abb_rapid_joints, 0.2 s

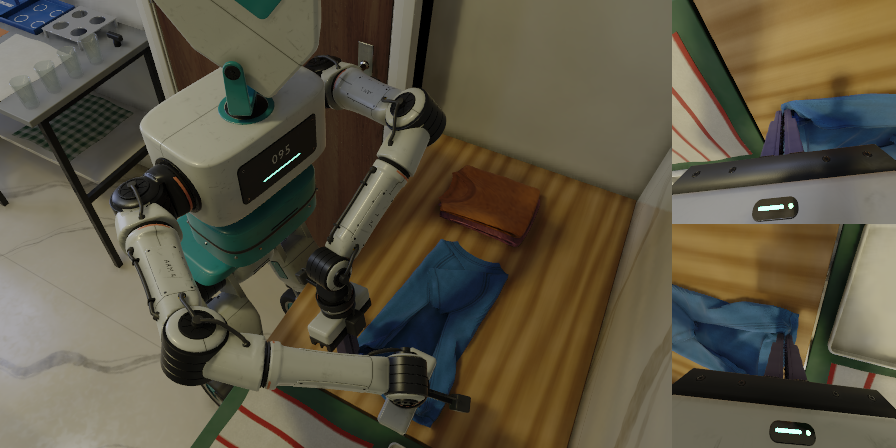R joints 98 26 -111 70 -62 68 25, 557 -117 28, -4 27 -96, 19 -94 -27, 4. L joints 111 -13 -118 88 98 -58 102, 422 -121 20, 25 -5 -97, -7 99 -7, 4. Torso joints 292. Base. Camera 706 -500 1013, -42 49 -77, 77 64 -1
T_ROB_R: MoveAbsJ [97.6,26.3,-111.3,69.9,-62.5,67.9,25.0], vmax, fine, tool0;
T_ROB_R: g_MoveTo 3.5;
T_ROB_L: MoveAbsJ [110.7,-12.6,-118.4,88.0,97.5,-57.8,102.3], vmax, fine, tool0;
T_ROB_L: g_MoveTo 3.6;
Set_torso [291.6];
Set_base [0.0,0.0,0.0];

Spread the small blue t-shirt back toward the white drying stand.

T_ROB_R: MoveAbsJ [97.6,26.7,-111.3,69.7,-62.4,68.3,24.5], vmax, fine, tool0;
T_ROB_R: g_MoveTo 25.5;
T_ROB_L: MoveAbsJ [110.5,-12.7,-118.5,87.9,97.4,-57.6,102.3], vmax, fine, tool0;
T_ROB_L: g_MoveTo 4.7;
